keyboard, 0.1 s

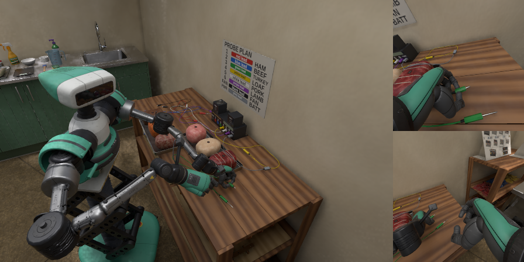R 29 664 610, 21 81 56, 92 3 -39, 11, tips 17 28 106, 17 66 108, 6 44 74, -10 40 66, -21 39 60. L 159 862 767, 32 91 -25, -70 5 -71, 1, tips 18 -35 106, 19 -56 108, 6 -44 63, -10 -42 57, -22 -42 51. Base. Camera 905, 0 57 82, 100 0 0

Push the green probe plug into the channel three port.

L> r12 w9 k1 q2 x1
